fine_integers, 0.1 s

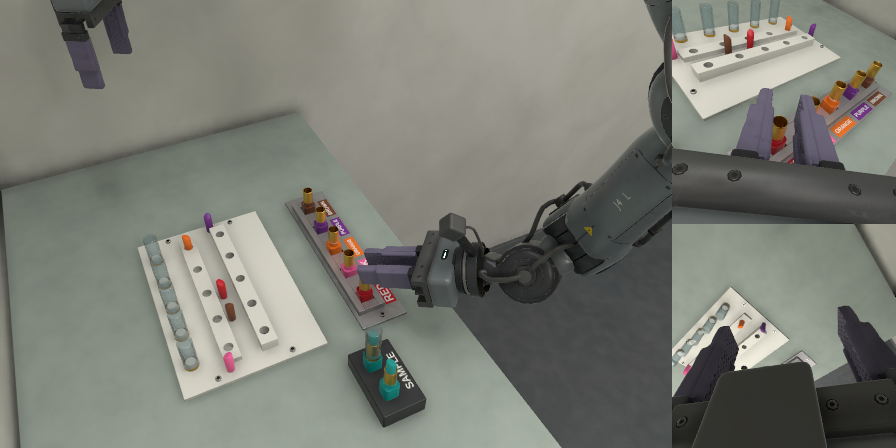R 533 23 264, 0 0 -100, 0 -100 0, 94. L 129 219 80, 93 -22 -29, -23 -97 1, 22. Base. Camera 108 760 668, 9 -72 -69, -99 -11 -1
53335,2284,26439,-31407,-3,6,9400,12858,21875,8046,24049,-2694,17750,2242,0,0,0

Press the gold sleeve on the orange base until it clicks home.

53376,2205,26441,-31417,0,0,9400,13802,20442,9047,25604,-2326,15457,42,3,-4,0
